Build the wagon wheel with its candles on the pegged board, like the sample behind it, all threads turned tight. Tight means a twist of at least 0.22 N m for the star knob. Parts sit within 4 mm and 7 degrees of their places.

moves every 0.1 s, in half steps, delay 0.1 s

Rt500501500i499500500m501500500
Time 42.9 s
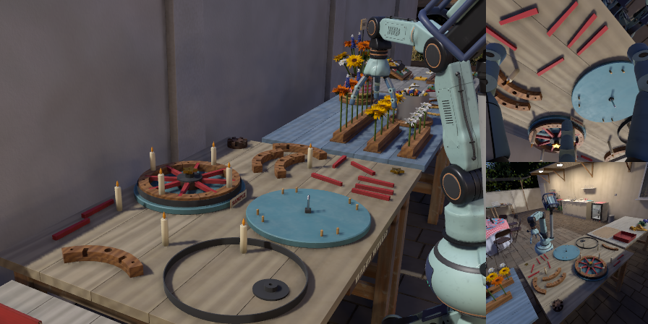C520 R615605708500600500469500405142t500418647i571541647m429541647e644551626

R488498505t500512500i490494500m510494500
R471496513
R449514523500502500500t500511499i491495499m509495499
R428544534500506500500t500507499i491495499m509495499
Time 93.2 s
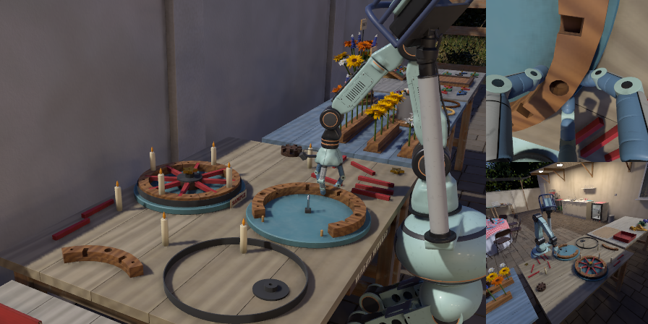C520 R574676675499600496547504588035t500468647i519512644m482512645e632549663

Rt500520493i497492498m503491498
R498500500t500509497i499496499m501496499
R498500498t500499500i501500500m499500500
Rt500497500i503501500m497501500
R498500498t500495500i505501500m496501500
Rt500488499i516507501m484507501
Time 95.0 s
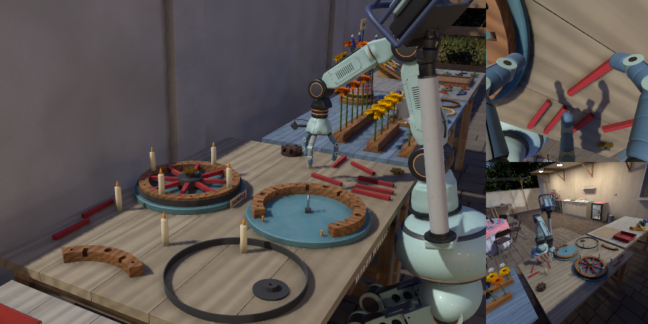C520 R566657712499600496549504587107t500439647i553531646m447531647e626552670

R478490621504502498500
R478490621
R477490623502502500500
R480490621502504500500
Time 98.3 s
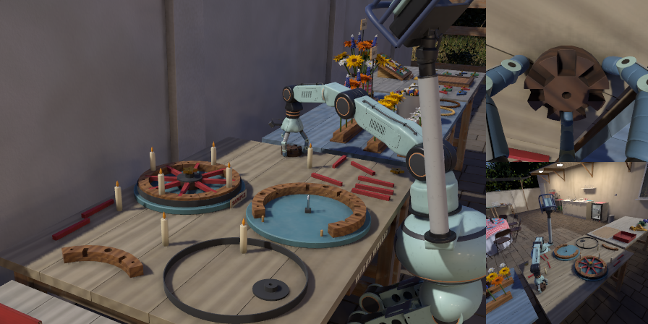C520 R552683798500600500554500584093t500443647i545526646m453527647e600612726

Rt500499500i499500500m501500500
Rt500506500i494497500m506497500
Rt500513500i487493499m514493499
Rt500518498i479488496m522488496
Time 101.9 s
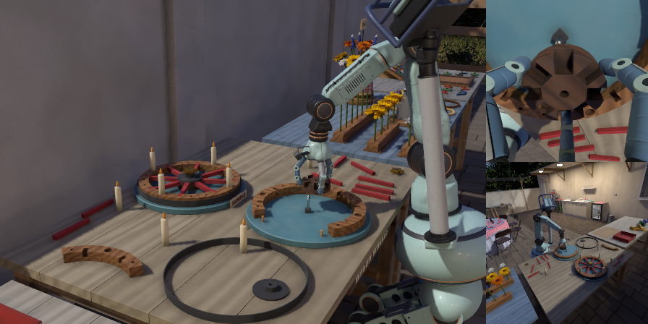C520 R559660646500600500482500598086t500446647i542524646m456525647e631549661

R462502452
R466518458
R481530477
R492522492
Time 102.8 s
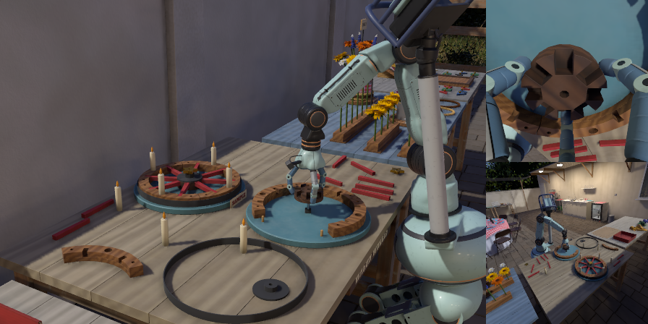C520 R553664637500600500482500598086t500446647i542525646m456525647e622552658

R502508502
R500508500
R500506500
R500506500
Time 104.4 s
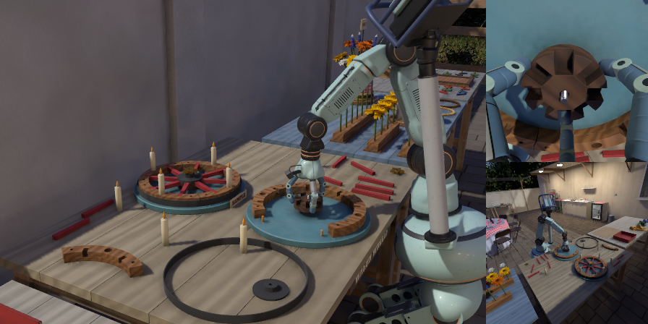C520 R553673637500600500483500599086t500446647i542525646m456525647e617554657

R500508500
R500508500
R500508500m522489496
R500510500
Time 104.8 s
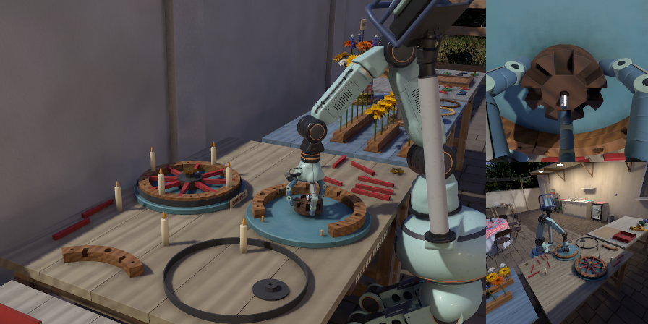C520 R553675637500600500483500599086t500446647i542525646m456525647e616554657

R500510500
R500510500
R500508500
hold
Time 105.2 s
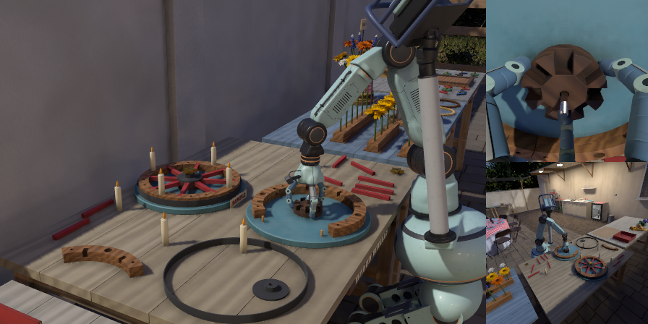C520 R553677637500600500483500599086t500446647i542525646m456525647e614555656

hold
Rt500512499i483492497m517492498
Rt500504500i494497500m506497500
Rt500499500i501500500m499500500
R500496500t500497500i503501500m497501500
R500480500t500495500i504502500m496502500
R500464500t500494500i508505500m494504500
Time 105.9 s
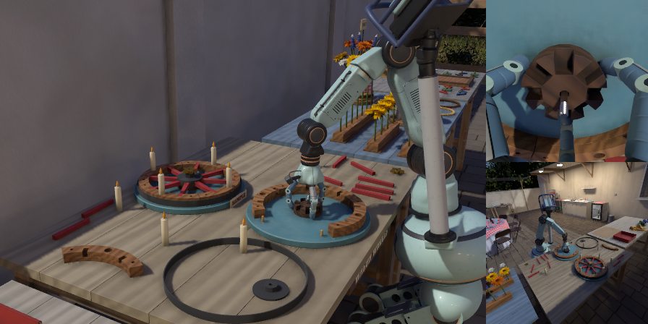C520 R553676637500600500483500599091t500444647i544526646m454526647e614555657

R502472500t500497500i507504500m496503500
R500488500t500501500i504502500
Rt500502500
hold
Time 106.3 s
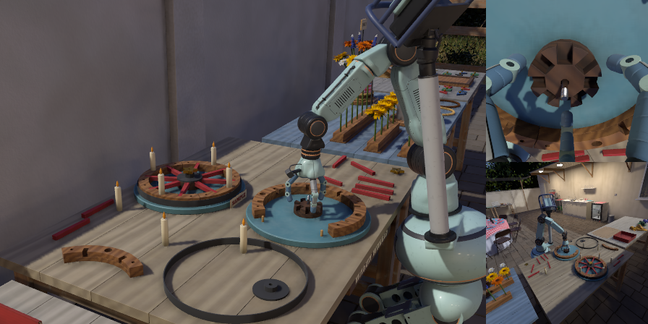C520 R553672637500600500483500599101t500441647i551529647m449529647e618553657

R502498500t500508500i495497500m505497500
R502476502500502500500t500512500i490494500m510494500
R503454512500504500500i490494500m510494500
R514450545500512500500t500507500i490494500m510494500
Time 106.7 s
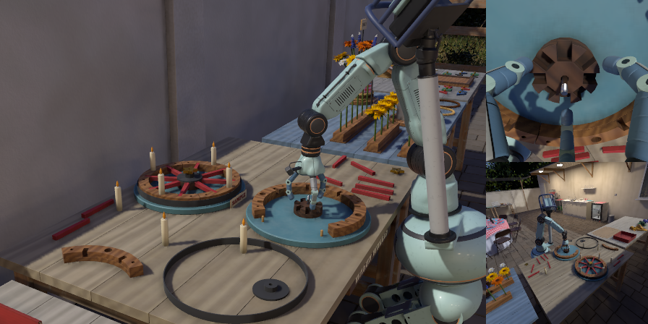C520 R553667639500600500485500599083t500451647i543525647m457525647e621552658

R526460577500522500500t500506500i490494500m510494500
R535480598500528500500t500511500i490494500m510494500
R538498608500532500500t500512500i489494500m511494500
R538510612500538498500t500512500i489494500m511494500
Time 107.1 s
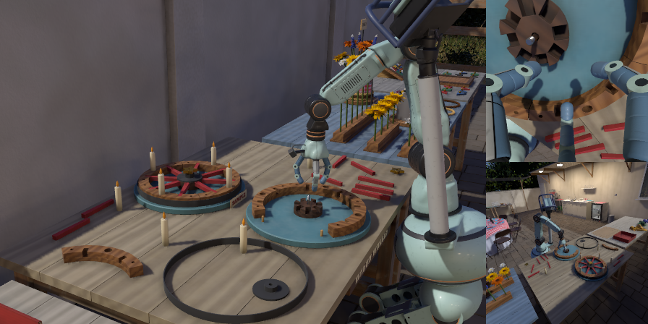C520 R560661658499600499504501600058t500462647i532518647m468518647e632549661

R538514610502540498500t500502499i498499499m503498499
R538514610502540498500t500508498i491495497m509494497
R538514610502542500500t500502499i498499499m503498499
R538516612502544500500t500509498i490494497m510494497
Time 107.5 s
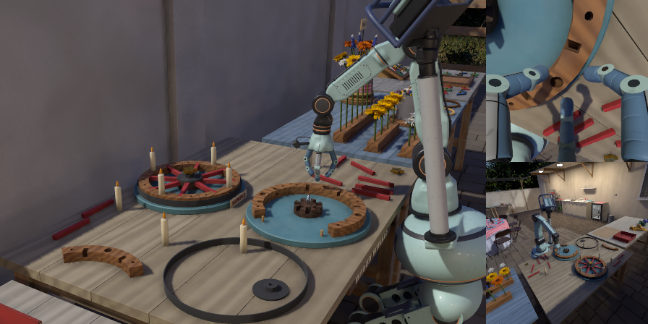C520 R567664679500600499530501595042t500469646i525514645m476514645e635549662

R538516612502542498500t500502501i500500501m499501501
R538514614502540498500t500503499i496498499m504498499
R538516612502536498500t500499501i504502502m496503502
R536522608502532498500t500499501
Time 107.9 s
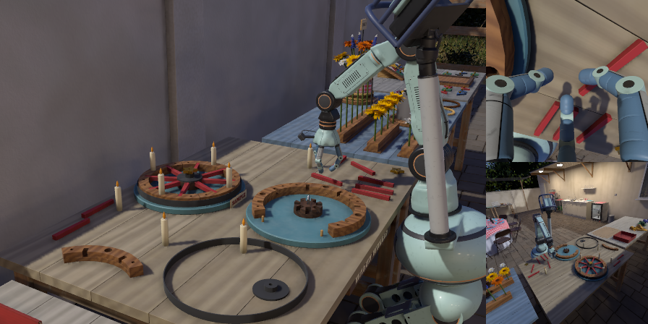C520 R577667706500600498560501580034t500473645i521512645m479512645e631550666

R533528600504526500500
R524538571504518500500
R514544539502510498500
R505532514
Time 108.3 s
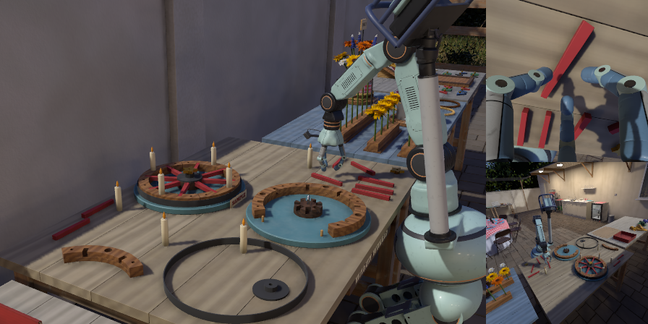C520 R582675721500600499571501570040t500472646i524514646m476514646e625553674

R500512504502502500500
hold
hold
R495512488
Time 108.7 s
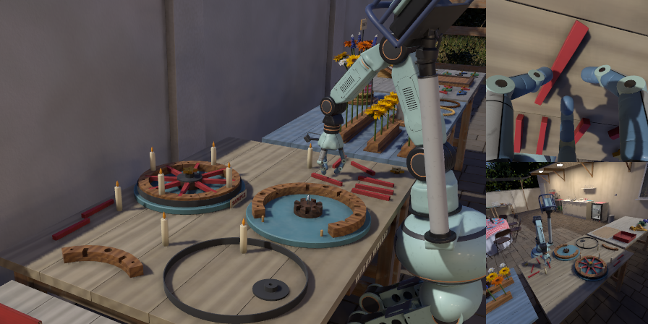C520 R582676722500600500572500570040t500472646i524514646m476514646e624554674

R489524479500498500500
R493532484
R498532494
R500520500
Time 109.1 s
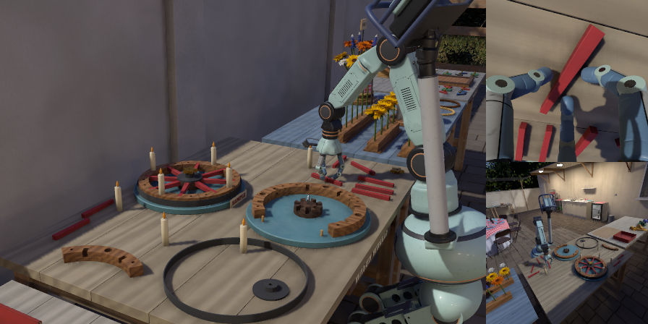C520 R581682719500600500571500570040t500472646i524514646m476514646e621555676

hold
hold
R500500500
Rt500505500i496498500m504498500
hold
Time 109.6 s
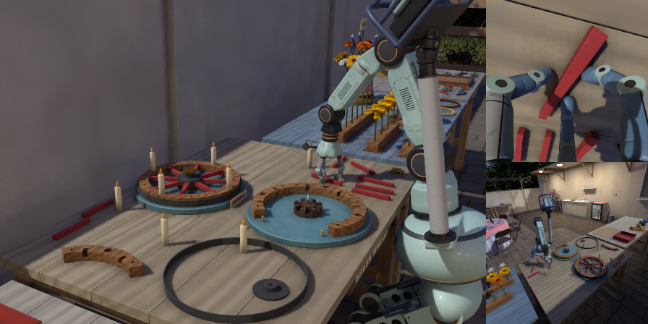C520 R581683719500600500571500570038t500473647i524514646m476514646e621555677

Rt500505500m504497500
Rt500505500i496498500m504497500
Rt500505500i496498500m504497500
Rt500505500m504498500
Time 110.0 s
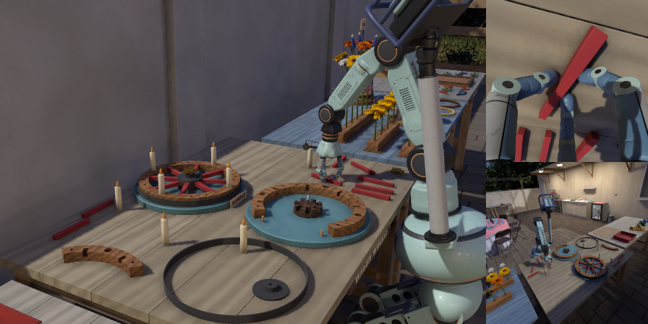C520 R581683719500600500571500570026t500480647i519511646m481511647e621555677

Rt500505500i496498500m504498500
Rt500503500i496498500m504498500
Rt500499500i496497500m500499500
Ri496497500m499500500
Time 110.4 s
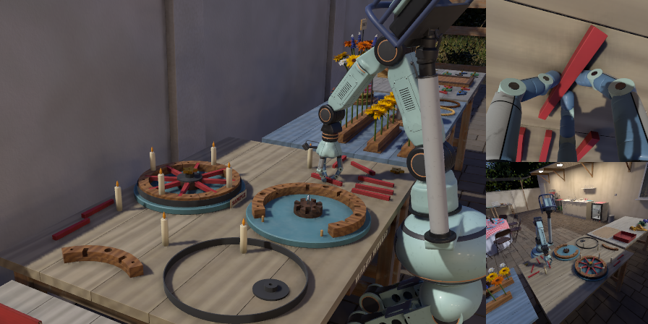C520 R581683719500600500571500570020t500482647i516510647m485510647e621555677

Ri496496500
Ri495496500
Rt500502499i499498499m501499499
Rt500506497i496497497m506496497
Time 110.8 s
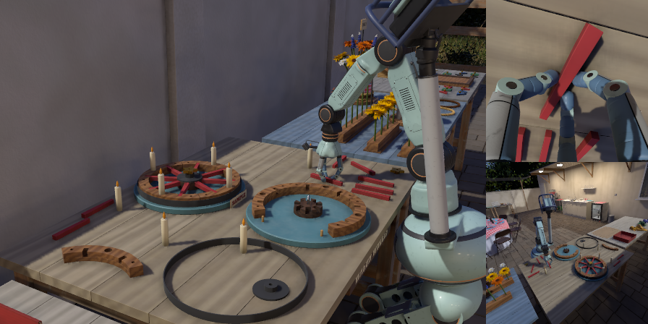C520 R581683719500600500571500570020t500480647i512508647m483510647e621555677

Rt500509496i493495495m510494495
Rt500510496i491494494m511493495
R500496500t500510496i492493495m506495497
R500476496500498500500i496493497m502495499
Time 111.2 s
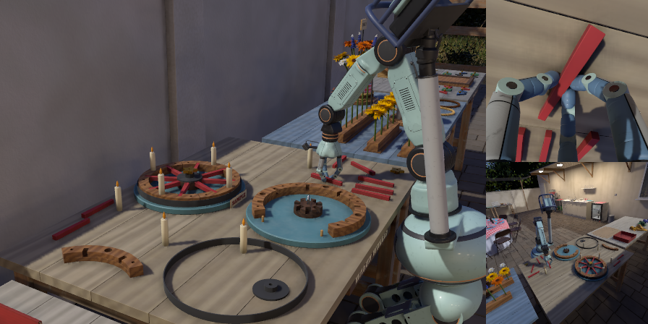C520 R581683719500600500571500570010t500482646i507507644m492507644e621555677

R501454488500496500500t500509496i496494497m503495497
R498442460498492500500
R496444432498486498500
R495454408498480498500
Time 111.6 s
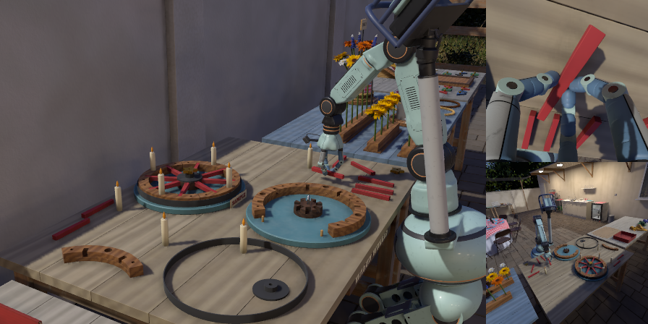C520 R580672711500600499566500575010t500482646i506507644m492507643e629551668

R496466394496476498500
R496476390494472498500
R496482390492470498500
R496484388492470498500
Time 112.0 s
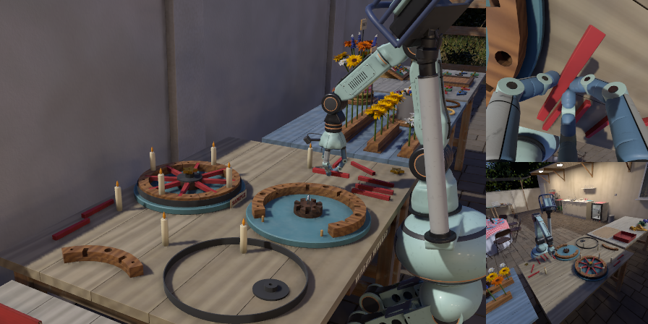C520 R579666687502600497550501586010t500482646i506507644m492507643e639548660

R494484388492468498500
R494484388492468498500
R494486388492470498500
R494486388492472500500
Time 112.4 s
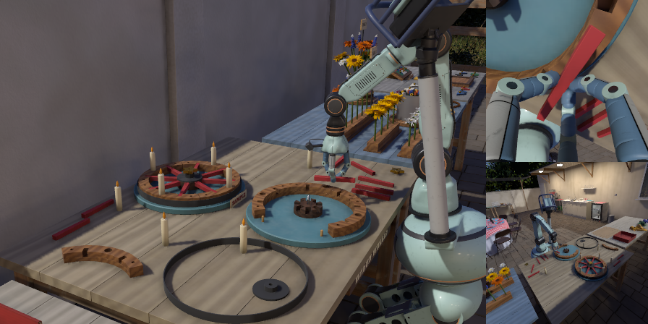C520 R578662663505600495529504596010t500482646i506507644m492507643e644547660

R496488388492474500500
R496498390492478500500
R495512400494482500500
R495532434494488500500
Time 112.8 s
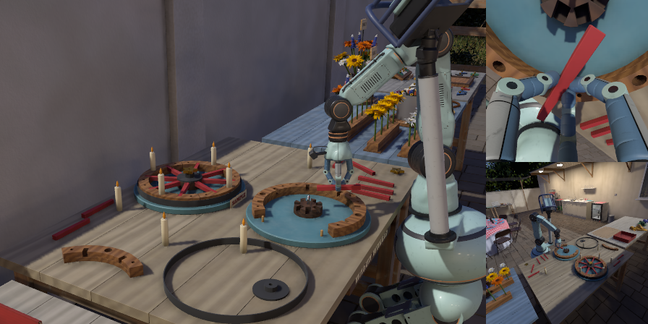C520 R578662640506599492513507599010t500482646i506507644m492507643e642548662

R498544468496494500500
R499532488i497493497m502495498
R500512496498498500500
hold
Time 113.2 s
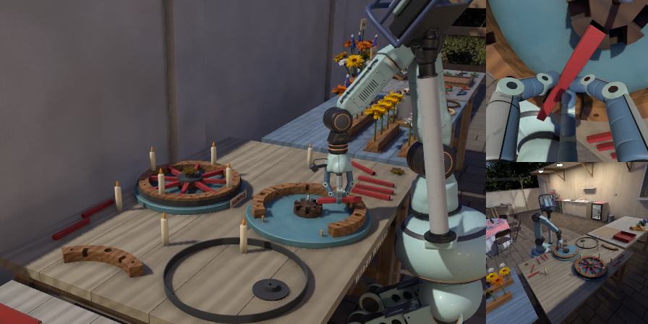C520 R577668636507599491510508599010t500482646i506507644m492507643e636548661

hold
hold
R500502502498502502500
R500504504498504502500
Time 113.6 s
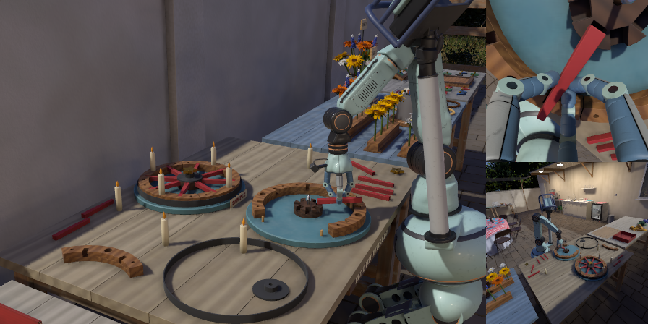C520 R577668636507599490510509599010t500482646i506507644m492507643e636548661

R500506504
R500508504
R500508500
R500506498
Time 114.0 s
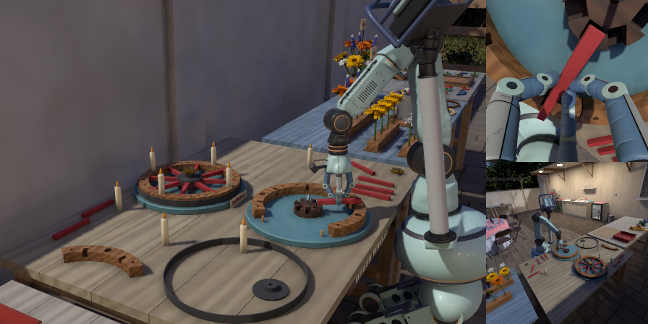C520 R577670637506599490511510599010t500482646i506507644m492507643e635549661

R498506496
R498506496
R496506498
R496506500
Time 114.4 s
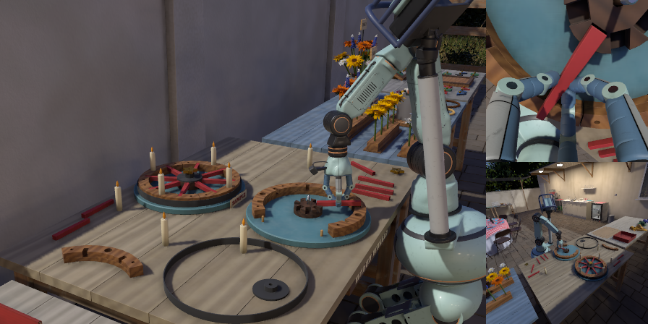C520 R577671636506599490511510599010t500482646i506507644m492507643e634549661

R496506502t500510496i498493498
R498506504
R500506504
R500506504
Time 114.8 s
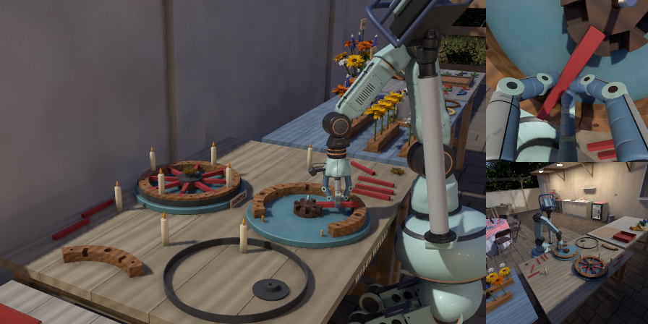C520 R576672636506599490511510599010t500481647i506507644m491507643e633549661

R502508502502500504500
R502510498502500508500
R504510498501500512500
R504508498
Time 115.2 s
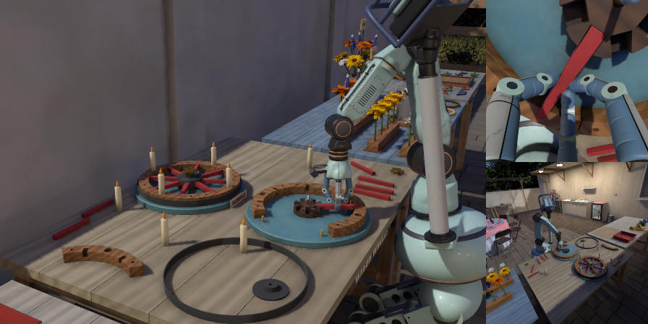C520 R577674636501600490511509599010t500481647i506507644m491507643e634549661

R502504498500500504500
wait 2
Rt500508496i498495498m501497499
Rt500503499i500498500m500499500
R500500498t500499500i501501500m499501500
Rt500497500i503502500m497501500
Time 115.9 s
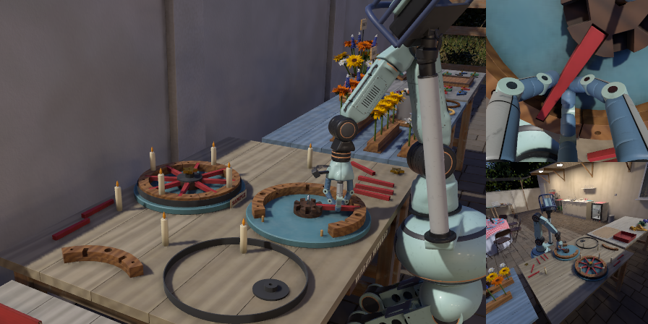C520 R577674636499600490510510599011t500481647i506508644m491508643e635549661

R498500498t500495500i505502500m495502500
R498500498t500489500i516506502m486506502
R500500496t500493500i520507502m483507503
R502496498i515505502m488505503
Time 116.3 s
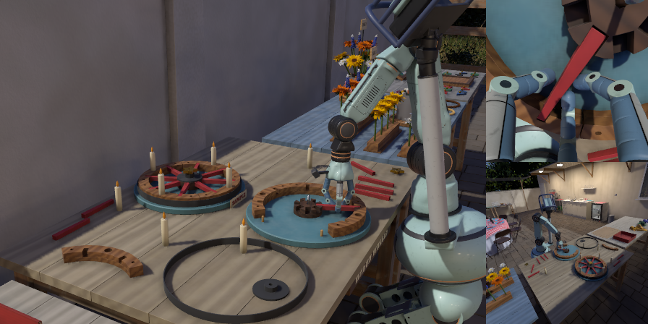C520 R577674636499600490510510599033t500472647i519513645m480512645e634549661

R504476504500502500500i506502501m495502502
R509454515t500501500
R528452546502506500500m501499500
R546466575502512498500i499499500
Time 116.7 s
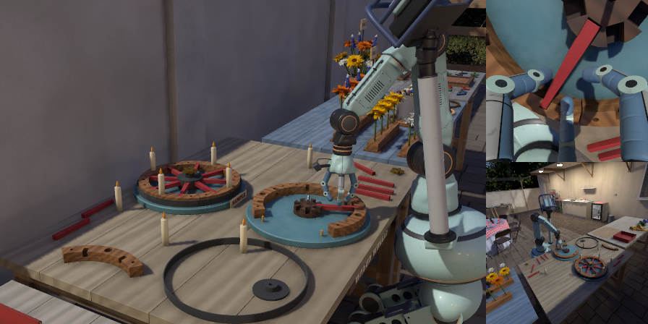C520 R580667640499600491513509599041t500472647i525515646m475515647e645547663

R557484591502514496500
R559494599504516498500
R548500607506518498500
R538502612506520496500
